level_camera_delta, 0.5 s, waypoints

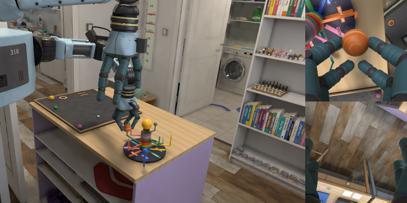R -58 182 554, 0 100 0, 30 0 96, 112, tips 19 -66 131, 19 66 131, -19 66 131, -19 -66 131. L -75 474 950, -1 100 1, -84 0 -54, 29, tips 19 22 131, 19 -24 131, -19 -10 127, -19 11 128. Base. Camera 1400, 3 35 94, 100 -9 0

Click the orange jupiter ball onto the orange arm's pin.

R499499501500500500500 L505500490499502499485t500491497i500515496m500500499r500500499 B500500500
